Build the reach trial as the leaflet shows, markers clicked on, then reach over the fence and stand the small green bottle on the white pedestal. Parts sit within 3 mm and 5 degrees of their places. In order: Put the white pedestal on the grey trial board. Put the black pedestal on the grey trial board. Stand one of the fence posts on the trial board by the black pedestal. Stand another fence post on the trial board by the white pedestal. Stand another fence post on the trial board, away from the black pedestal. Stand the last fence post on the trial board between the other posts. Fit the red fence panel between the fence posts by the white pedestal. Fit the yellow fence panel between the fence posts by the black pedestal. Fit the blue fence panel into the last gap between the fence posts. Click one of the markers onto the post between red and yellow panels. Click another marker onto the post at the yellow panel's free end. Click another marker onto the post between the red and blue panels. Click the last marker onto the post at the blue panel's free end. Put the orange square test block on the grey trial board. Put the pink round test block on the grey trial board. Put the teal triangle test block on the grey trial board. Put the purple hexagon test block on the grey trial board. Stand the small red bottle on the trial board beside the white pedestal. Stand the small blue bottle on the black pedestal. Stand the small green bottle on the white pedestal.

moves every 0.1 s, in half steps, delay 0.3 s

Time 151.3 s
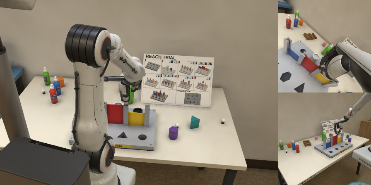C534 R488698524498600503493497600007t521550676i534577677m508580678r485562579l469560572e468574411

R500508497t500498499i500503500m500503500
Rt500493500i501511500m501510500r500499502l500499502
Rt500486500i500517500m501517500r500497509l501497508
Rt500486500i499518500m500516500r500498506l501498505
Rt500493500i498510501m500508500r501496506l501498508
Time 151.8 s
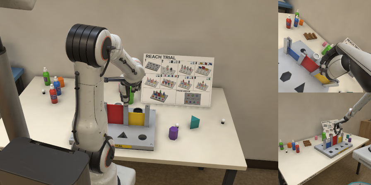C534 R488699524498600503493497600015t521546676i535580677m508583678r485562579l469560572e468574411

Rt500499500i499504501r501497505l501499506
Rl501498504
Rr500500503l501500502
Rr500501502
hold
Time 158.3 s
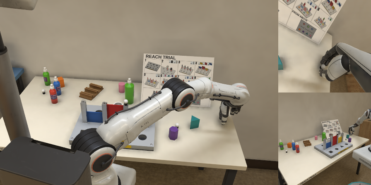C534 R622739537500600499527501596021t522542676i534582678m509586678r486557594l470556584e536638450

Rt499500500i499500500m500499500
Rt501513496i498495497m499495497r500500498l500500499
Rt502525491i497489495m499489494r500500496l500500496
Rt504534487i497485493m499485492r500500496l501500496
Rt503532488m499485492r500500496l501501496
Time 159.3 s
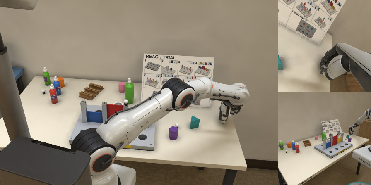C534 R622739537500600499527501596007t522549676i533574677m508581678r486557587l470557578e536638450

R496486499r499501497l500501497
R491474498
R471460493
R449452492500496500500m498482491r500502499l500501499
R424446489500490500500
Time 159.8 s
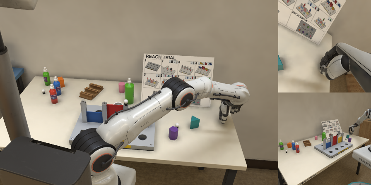C534 R622738537500600499527501596007t522549676i534574677m510581678r486558581l469558574e536638450

R412448488500484500500
R403448486499480501500r499502499
R404452484499480501500
R403452486500478503500
R403454486499478504500
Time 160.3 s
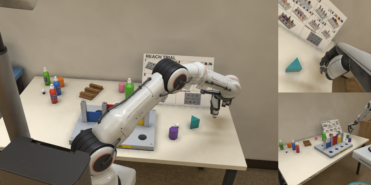C534 R602724534502600500518499598007t522549676i534574677m508581678r486560580l469560572e525613446

R401456484497478503500
R400456486497478503500
R403456486499478504500
R401456484499478504500
R401458484497478503500
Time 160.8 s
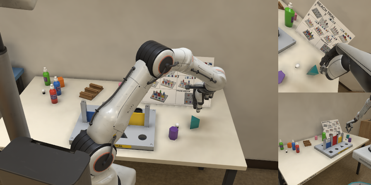C534 R579713530502600501500499600007t522549676i534574677m508581678r485561580l469560572e514599441

R401458484497478503500
R402458487499478504500
R403458486497478503500
R401460484497478503500
R401462484499478501500
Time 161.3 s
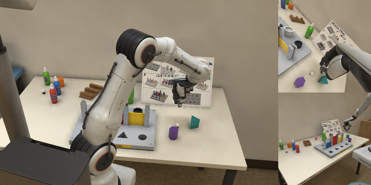C534 R553702527502600501481499598007t522549676i534574677m508581678r485561580l469560572e499586434

R401464484500482503500
R403468486499484504500
R420478487497488503500
R439490491
R463504494
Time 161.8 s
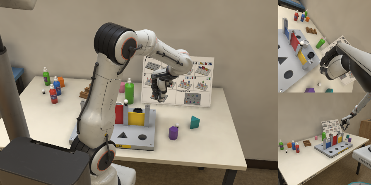C534 R527692523502600501463499593007t522549676i534574677m508581678r485561580l469560572e484579425

R481516497
R496518499
R500514500
hold
hold
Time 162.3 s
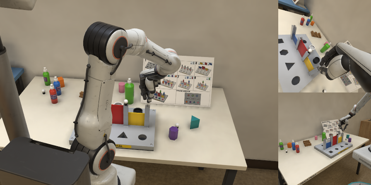C534 R515692521501600500460500592007t522549676i534574677m508581678r485561580l469560572e478576420

R500498497501500501500
hold
Rt502530489i497489495m499481490
hold
hold
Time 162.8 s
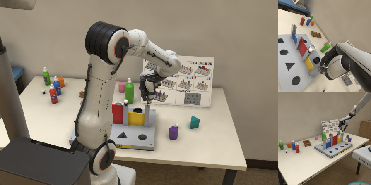C534 R515694521500600501460500591007t522549676i534574677m508581678r485561580l469560572e479577422

hold
hold
R501500499
hold
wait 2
R498500496501500501500
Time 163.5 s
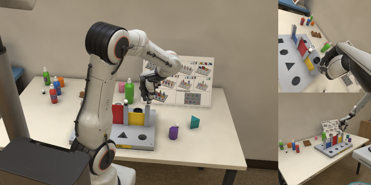C534 R515694521500600501460500591006t521550676i534573676m508581678r485561580l469560572e479577422

R497504495504500504500
R498508493507500507500
R498510496
R499510499
R499510499
R500510497
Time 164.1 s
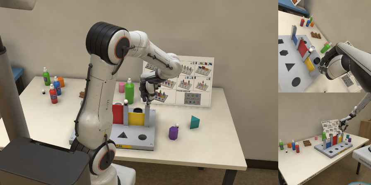C534 R515695521497600504460495591006t521550676i534573676m508581678r485561580l469560572e480577422

R501512499
R501512499
R499510499i497491496m500480489
R500512497
R500512497
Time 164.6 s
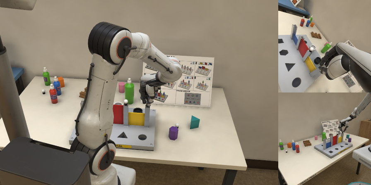C534 R515698521497600504460495591006t521550676i534573676m508581678r485561580l469560572e481577423

hold
hold
R500500500500500500500
hold
hold
hold
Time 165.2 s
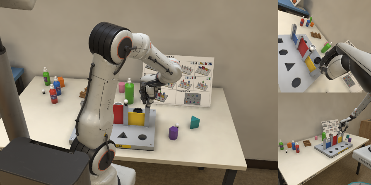C534 R515699521497600505460495591006t522550676i534573676m509581678r485561580l469560572e481578423

hold
R500498500
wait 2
R500500497
Rt500521493i498494498m499485493
R498506496t500506498i499498499m500496498
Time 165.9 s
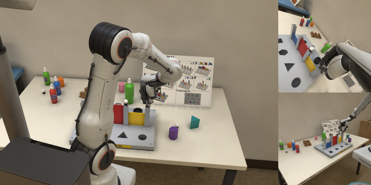C534 R515698521497600504460495591006t522550676i533573676m509581678r485561580l469560572e481578423

R498512496t500499500i500501500m500501500
Rt500499500i500501500m500501500
Rt500498500i500502500m500502500
Rt500498500i500503500m500502500
Rt500494500i501511501m501506500r500499502l500499502
Rt500488500i501515500m501512499r501496505l501497504
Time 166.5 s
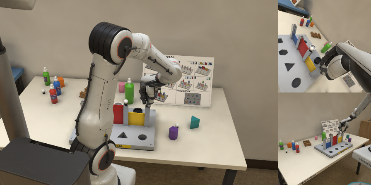C534 R515699521497600505460494591009t521548676i534574676m508583678r485561580l469560572e481577423

Rt500485501i500521501m500515500r500497509l501497508
Rt500491500m500510500r500499506l501499504
Rt500498500r500500503l500500502
Ri500502501r500500503l500500502
hold
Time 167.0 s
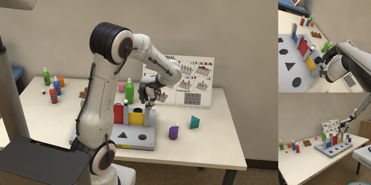C534 R515700521497600504460495591037t521535676i534591677m509596677r486557585l469557577e482578424

Rr500500503l501500502
Rr500500503l501500502
Rr500500503l501500502
R499496499l500500502
R499486499l500499502
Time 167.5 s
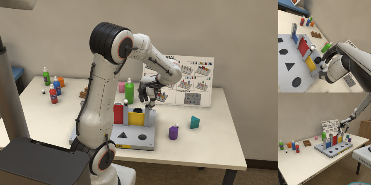C534 R515700521497600505460495591046t521533676i534600678m509600678r486557591l469557581e482578424

R500476497
R501468499
R506466500l501500500
R524468503
R548478506499498499500
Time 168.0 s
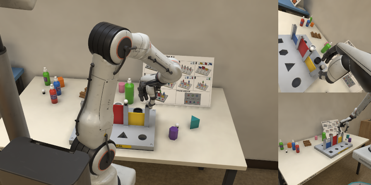C534 R515697521497600505460495591046t521533676i534600678m509600678r486557594l469556584e481577422

R571510507
R584542511497500500500
R587562511496500499500
R584566511
R580570510498500496500
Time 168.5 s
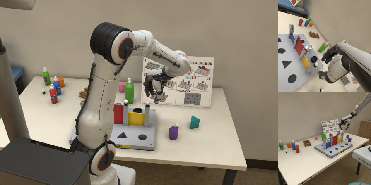C534 R524692522498600504459495591046t521533676i534600678m509600678r486557594l470556584e484578424

R576574509
R566578508498500496500
R557578508
R543570506
R527558503501500496500
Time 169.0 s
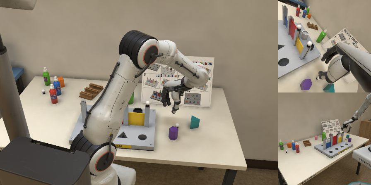C534 R546711525498600501459498591046t521533676i534600678m509600678r486557594l470556584e503590438

R513542501
R503530500
R499518499
R499512499
hold
